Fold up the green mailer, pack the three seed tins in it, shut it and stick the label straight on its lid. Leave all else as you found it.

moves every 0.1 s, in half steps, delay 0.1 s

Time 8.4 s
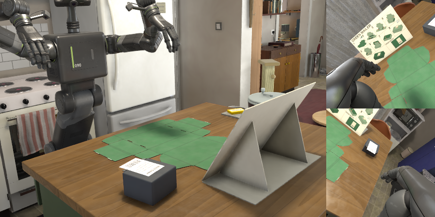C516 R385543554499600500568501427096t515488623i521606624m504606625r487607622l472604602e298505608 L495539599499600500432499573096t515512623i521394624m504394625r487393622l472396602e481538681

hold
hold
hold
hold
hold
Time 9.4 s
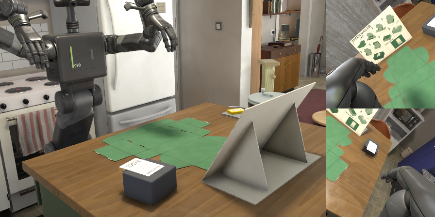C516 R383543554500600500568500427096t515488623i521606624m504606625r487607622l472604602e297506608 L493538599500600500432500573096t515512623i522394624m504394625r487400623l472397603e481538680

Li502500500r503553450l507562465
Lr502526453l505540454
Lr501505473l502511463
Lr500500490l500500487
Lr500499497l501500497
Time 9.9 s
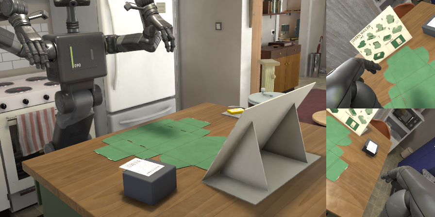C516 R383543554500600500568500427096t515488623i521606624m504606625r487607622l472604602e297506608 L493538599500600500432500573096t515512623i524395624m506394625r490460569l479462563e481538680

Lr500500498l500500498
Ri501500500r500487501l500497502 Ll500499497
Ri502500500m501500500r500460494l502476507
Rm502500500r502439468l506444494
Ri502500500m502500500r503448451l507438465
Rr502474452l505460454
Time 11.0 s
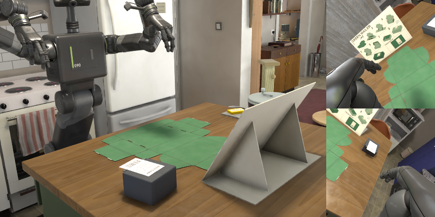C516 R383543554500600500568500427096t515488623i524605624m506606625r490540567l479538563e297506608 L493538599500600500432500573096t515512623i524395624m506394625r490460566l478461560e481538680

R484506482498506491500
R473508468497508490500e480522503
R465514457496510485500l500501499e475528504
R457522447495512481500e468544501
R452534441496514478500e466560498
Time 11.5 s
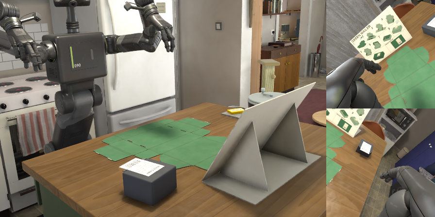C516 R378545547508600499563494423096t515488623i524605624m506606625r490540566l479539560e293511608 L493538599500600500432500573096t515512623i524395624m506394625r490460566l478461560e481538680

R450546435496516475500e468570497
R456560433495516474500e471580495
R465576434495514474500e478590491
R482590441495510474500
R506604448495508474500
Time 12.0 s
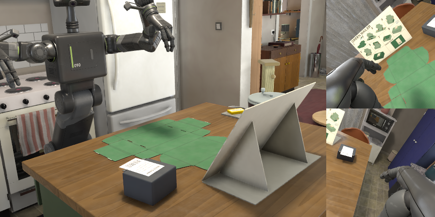C516 R367558529531595493549478416096t515488623i524605624m506606625r490540566l479539560e284532606 L493538599500600500432500573096t515512623i524395624m506394625r490460566l478461560e481538680

R533608457495504476500e519606478
R560616467494500479500e537608472
R590610479495496484500e556602468
R611608491497494490500e573592464
R628596500500492497500e589578462
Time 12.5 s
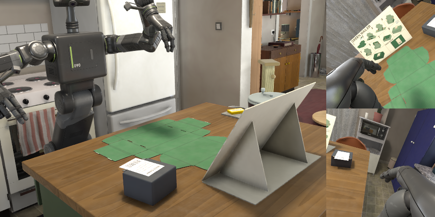C516 R379587517550586489542466416096t515488623i524605624m506606625r490540566l479539560e292560600 L493538598500600500432500573096t515512623i524395624m506394625r490460566l478461560e481538680

R637580509501492504500e600556459
R645562515497490510500e608540460
R647538521492488513500e612524465
R647520529488486514500e614508468
R643502532485486514500e609490472
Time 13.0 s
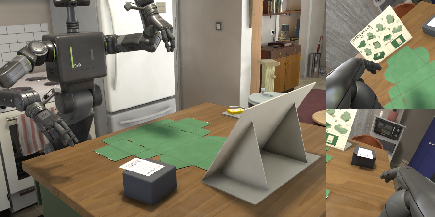C516 R417607519547588493551466421096t515488623i524605624m506606625r490540566l479539560e319575590 L493538599500600500432500573096t515512623i524395624m506394625r490460566l478461560e481538680

R630488532482486513500e604484478
R619476530480488513500e601480484
R603470527477490513500e586472490
R585468526478490511500e572468493
R571468524482492509500e560470497
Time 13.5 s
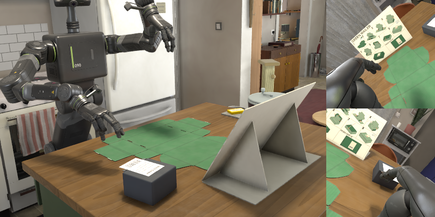C516 R450604526537591483565462434096t515488623i524605624m506606625r490540566l479539560e346571585 L493538599500600500432500573096t515512623i524395624m506394625r490460566l478461560e481538680

R553474520485494507500e547476499
R537480515488496504500e533480500
R519490508
R508496504
hold
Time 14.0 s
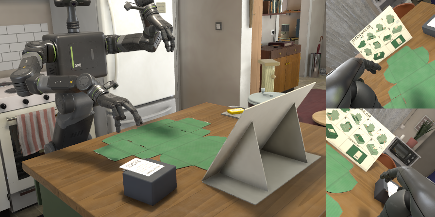C516 R463597530533591474570458443096t515488623i524605624m506606625r490540566l479539560e356566585 L493538599500600500432500573096t515512623i524395624m506394625r490460566l478461560e481538680

hold
hold
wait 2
R498500507
hold
R499502506
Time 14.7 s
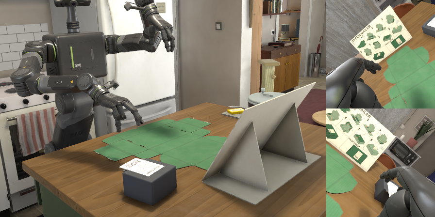C516 R463597530533591474570458442096t515488623i524605624m506606625r490540566l479539560e356566585 L493538599500600500432500573096t515512623i524395624m506394625r490460566l478461560e481538680

hold
hold
R501504502t500503501i500494501m500497500 L522526509495502496500t500497501i500506501m500503500e522510519
R501510502498500501500t500508501i500489501m500492500 L544552515492504493500t500492501i500511501m500508500e540534540
R504514502t500512501i500486501m500488500 L562572518490504493500t500488501i500514501m500512500e545554549
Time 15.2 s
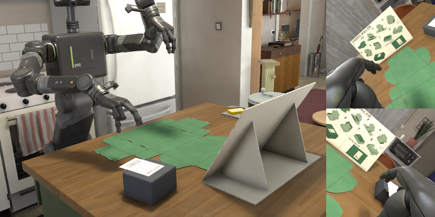C516 R463598530533591474570458442096t515489623i524602625m506605625r490540566l479539560e356566585 L496542599502600498433503574096t515511623i524398625m506395625r490460566l478461560e483539682

R506516501t500512501i500488500m500488500 L567580519486504491500t500488501i500512500m500512500e540568545
R504514499t500512500i500489500m500488500 L567580519486506491500t500488500i500511500m500512500e532576549
R502520499t500512500i500491500m500488500 L566580518487506490500t500488500i500509500m500512500
R502522496t500510500i500495500m500494500 L567582519486506488500t500490500i500504500m500506500
R504522495t500505500i500497500m500495500 L567582519486504488500t500495500i500503500m500505500
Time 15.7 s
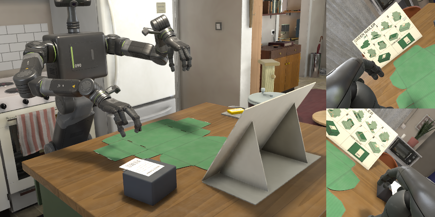C516 R465603529532591473570458443062t515508625i524584626m506586625r490540566l479539560e358568586 L514562603510599486437517576062t515492625i524416626m506414625r490460566l478461560e493557696

R504522499m500498500 L567582519487504490500
R504522499t501512499i499493499m500492499r500500498l500500498 L566582518487506490500t500488499i499508499m500507499r500500498l501500498
R503520498t500502500i500498500m500498500r501500500l500499500 L569584518486506491500t500498500i500501500m500502500r500500501l501500500
R503518498t500513499i500494500m500493499r500500499l500500498 L569584518486506491500t501487499i500506500m500507499r500500499l500500498
R502516499t499494500i500504500m500502500r500500501l500500501 L567582515487504490500t500506500i500496500m500498500r500500501l500500501
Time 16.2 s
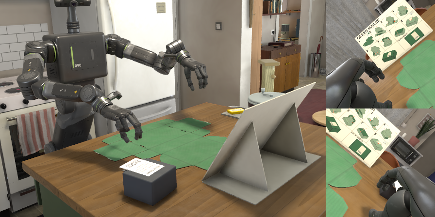C516 R466608528532591473570458443047t516517624i523579625m506580625r490540565l479539559e361570587 L533584607518595474444532576048t515483624i523421625m506420625r490460565l479461559e496573710

R502514499i500503500 L564586512487504490500i500497500
R502512499r500500501 L554588502490504493500t499508500
R502510499 L543588490494502495500e488514487
R499510498 L528574484
R500508500 L516554485
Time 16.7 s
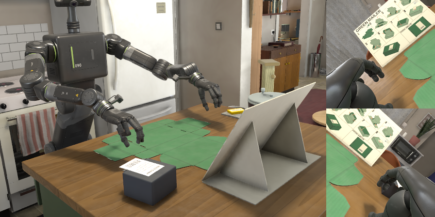C516 R467611527532591473570458443054t515512624i523581625m506581625r490540566l478539560e363571588 L549607607523591466448542575055t515488624i523418625m506418625r490460566l479461560e494582714

L506528491
hold
hold
L498500504
hold
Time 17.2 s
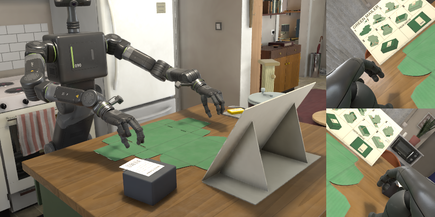C516 R467612527532591473570458443055t515512624i523581625m506581625r490540566l478539560e363572588 L550612605524591465448542575055t515488624i523418625m506418625r490460566l479461560e492582711

hold
R498502501
R497502500 L496502501
hold
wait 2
R498524504505500506500 L498524501505500504500
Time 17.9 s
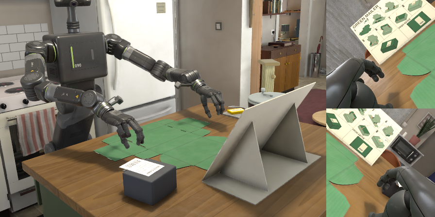C516 R467612526532591473570458443055t515512624i523581625m506581625r490540566l478539560e364572588 L550613605524591465448542575055t515488624i523418625m506418625r490460566l479461560e492583711

R496550505508500511500 L497546500512500509500
R496558505507500510500 L496556501510500507500
R493552508 L494550505507500502500
R485532517501500502500 L485534517
R476514528500498500500 L475512527500502500500
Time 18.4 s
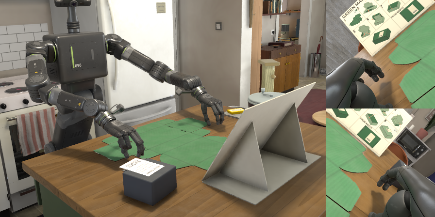C516 R466624528527594478573465441055t515512624i523581625m506581625r490540566l478539560e367574590 L549624605520594472447534577055t515488624i523418625m506418625r490460566l479461560e490583707

R466502541500488500500e441496485 L463502538500512500500
R459502551500476500500 L454502545500522500500
R454502558500468500500 L446502551500530500500
R450504566500464500500 L440504556498536501500t500502500
R445504570501462502500 L436504558498538501500
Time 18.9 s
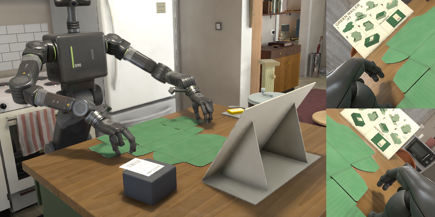C516 R456624540530594482582465456053t515513624i524581625m506581625r490540566l478539560e351574587 L537625616515594469461535585054t515487624i523418625m506418625r490460566l479461560e493588723

R448502570503462500500t501498500 L436502558501538502500e518482574
R449502569502462499500 L438502557501538502500e515478566
R451502565500464500500 L441502555498536501500t501503501
R458502554500470500500t501497500 L450502546498530501500
R469502541502476499500 L460498533501524502500
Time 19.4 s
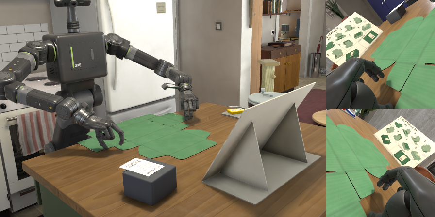C516 R443625558534594493593466485053t515513624i524581625m506581625r490540566l478539560e333568585 L521625631504594465491535593054t515487624i523418625m506418625r490460566l479461560e496585743

R485500524501484494500t500497501 L468476517503516500500
R498500507502488489500 L467456503503512498500
R503500498502490483500 L440464500505518494500t500499500
R505500496503490480500 L410486503508526491500t500499499
R506500498501488479500 L395500504509530488500
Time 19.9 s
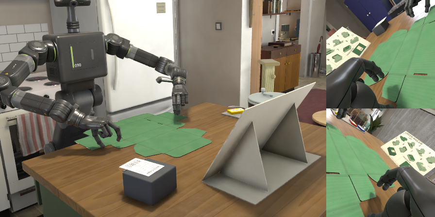C516 R441624562543590500590457497056t516510625i523581625m506581625r490540566l478539560e328574587 L507618634501595468509531595056t515489625i523418625m506418625r490460566l479461560e497582748

R508500497500488477500t500501500 L392502504510530487500
R506500495500488477500 L392502507512530489500
R506500495500488477500t499501499 L392500507510530490500
R508498497502488476500t499501499 L389500506510532490500
R506498498502488476500 L390502508512532489500e503498460
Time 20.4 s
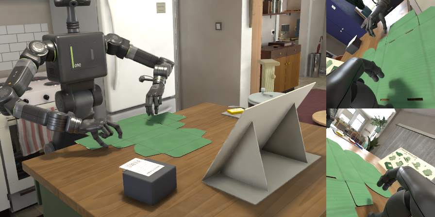C516 R443622561560580507580440506055t515511625i524581625m506581625r490540566l478539560e330587593 L479618635504597477538520590056t516489624i523418625m506418625r490460566l479461560e497583745

R506496498500488477500 L392502507510532487500e502498453
R508496497500488477500 L394502506509530488500
R508498497500490480500 L402506507508526491500
R507498500501490482500 L415512507508524491500
R506498501502492486500 L442528506506516495500
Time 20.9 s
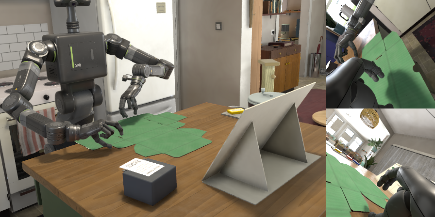C516 R445621560574566514565425513055t515512624i524581625m506581625r490540566l478539560e338595597 L451619636509598484562507578056t516489624i523418625m506418625r490460566l479461560e496584733

R504500499501494492500 L468540504503508498500
R503500500499498496500 L488548504
R504500505 L497544502
R515500516 L501528502
R525500526 Lt499499500
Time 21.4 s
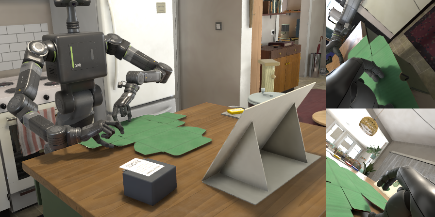C516 R447620560577561517560421514055t515512624i523581625m506581625r490540566l478539560e343597598 L445629637511598486567504574056t515489624i523418625m506418625r490460566l479461560e493589729

R529502528
R524502525 L501498502
R515502516 L509476496
L522456486t500499501
L546464468t500500501
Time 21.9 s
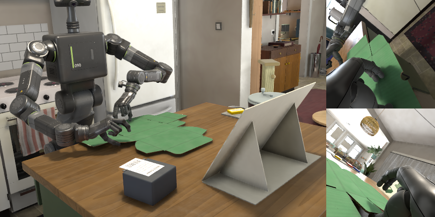C516 R453620566577561517560421514055t515511624i524581625m506581625r490540566l478539560e345599600 L447625636510598486567504574055t515488624i523418625m506418625r490460566l479461560e493588729

Rt501501501 L568486451
L580498444
L580504444
L566512455t500500499
L549522468
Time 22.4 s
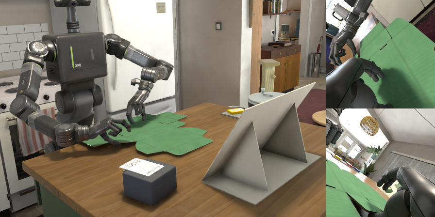C516 R453620565577561517560421514055t515512625i524581625m506581625r490540566l478539560e345599600 L465623622510599486567504574055t515488625i523418625m506418625r490460566l479461560e495583722

L526534485
L508538497
Rt500501499 L500528503
L501526504t500499501
hold
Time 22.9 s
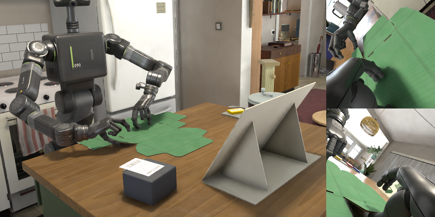C516 R452620566577561517559421514055t515512625i524581625m506581625r490540566l478539560e345599600 L470627619511598486567503574056t514489624i523418625m506418625r490460566l479461560e493584718

hold
Lt502498501
hold
R503502498 Lt502497501
R505504496
hold
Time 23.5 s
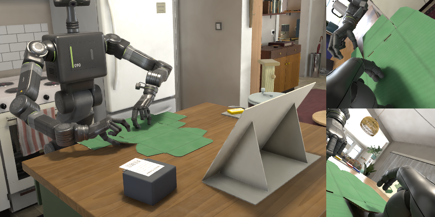C516 R452620566577561517559421514054t515512624i524581625m506581625r490540566l478539560e345599600 L470627619512598486567503574056t514489624i524418625m506418625r490460566l479461560e493584718

hold
hold
R518476511499506508500 Lt502497500
R537452522497514515500
R548446534496518518500t500501501
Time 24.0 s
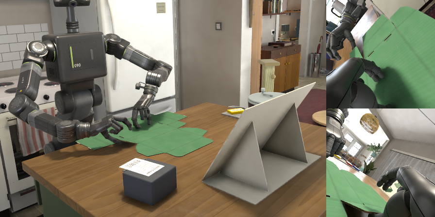C516 R455617567575564514563423513055t515511624i523581625m506581625r490540566l478539560e344598599 L470627619512598486567502574056t515489625i524418625m506418625r490460566l479461560e494584718

R554456542499520518500 Lt502496500
R557474545499520518500
R557492545499520516500
R554510544500516510500t500503500
R551530544501510504500 Lt502496501
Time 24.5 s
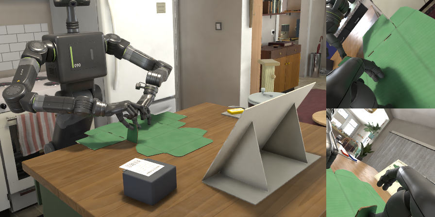C516 R469609578565576501576435502056t515511625i524581625m506581625r490540566l478539560e343585591 L470627619512598486567503574056t515489624i524418625m506418625r490460566l479461560e494584718

R543546540
R531554527500502500500t501502499
R519554515 Lt502496500
R514546509
R495514504t501499500 Lt501496500
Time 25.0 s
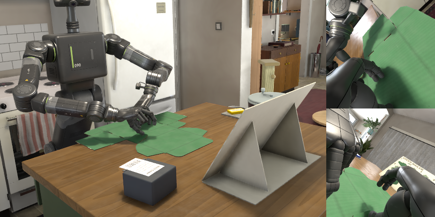C516 R477620585565576499576435499051t514515624i524581625m506581625r490540566l478539560e352584591 L470627619512598486567502575055t515488624i524418625m506418625r490460566l479461560e494584718

R474476502
R450446498t502493501
R427440490t501495500
R407456490t500498500
R397476490
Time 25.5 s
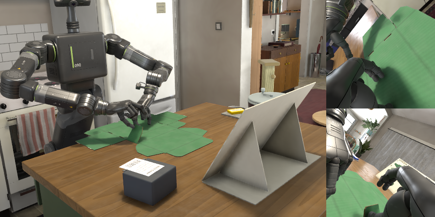C516 R465610585565576498576435499055t516511624i524581625m506581625r490540566l478539560e344568584 L470627619512598486567503575055t515488624i523418625m506418625r490460566l479461560e494584718

R392492497
R392502507 Li501501500
R398510517e388540548
R412518527e404542553 Li501500500
R421522532e417532553
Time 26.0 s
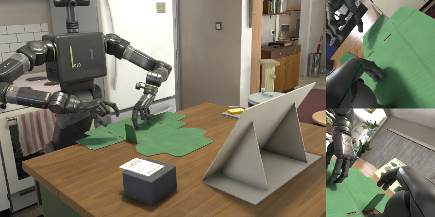C516 R436609587565576498576435499055t515512624i524581625m506581625r490540566l478539560e314571590 L470627619512598486567503575055t515489624i524419625m506418625r490460566l479461560e494584718

R433522534e428522550
R440522533e436518548
R441524532e442520552
R441528532e442522559
R444530532
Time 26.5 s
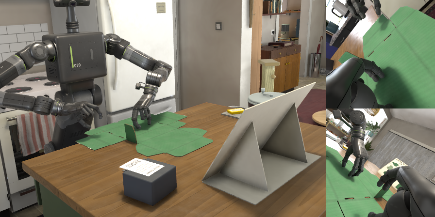C516 R417614596565576498576435499055t515512624i524581625m506581625r490540566l478539560e295579604 L470627619512598486567503575055t515489624i524418625m506418625r490460566l479461560e494584718

R450538533
R476558528
R504568525e505544534
R530532530 Lt503495501
R540488533
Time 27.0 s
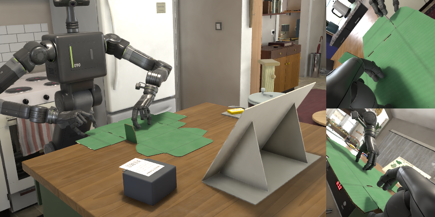C516 R410626604565576499576435499055t515511624i523581625m506581625r490540566l478539560e287590620 L470627619512598486567503575055t514488624i524418625m506418625r490460566l479461560e493584718

R533458527
R522446519 Li499500500
R521450517t502503501
R528460524
R536466531 Lt503495500
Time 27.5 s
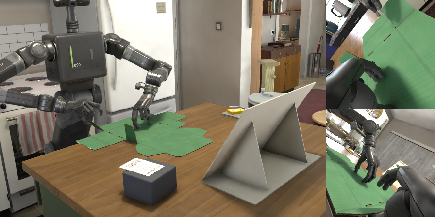C516 R418614611565576498576435499056t515511624i524581625m506581625r490540566l478539560e294573602 L470627619512598486567502575055t515488625i523418625m506418625r490460566l479461560e493584718

R545478539
R555492549t501503500
R558514554
R554534552
R545548539t501502499 Li501500500
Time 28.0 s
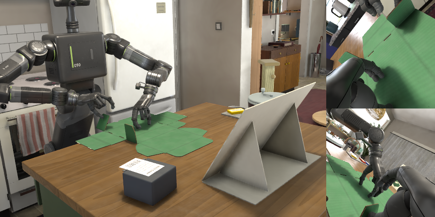C516 R430611623565576499576435499054t515512625i524581625m506581625r490540566l478539560e308574594 L470627619512598486567502574055t515488625i523418625m506418625r490460566l479461560e493584718

R531550524 Lt503495499
R519550515
R512542509t500499500
R506502495500498503500 Lt503495500
R504454482500494507500t500497500
